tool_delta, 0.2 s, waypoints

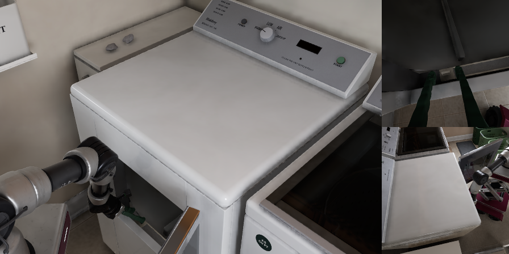R -228 1360 1091, 42 82 40, 69 0 -72, 52. Camera 1763, 0 63 77, 100 0 0

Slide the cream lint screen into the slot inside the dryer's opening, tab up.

R494501458501501500540
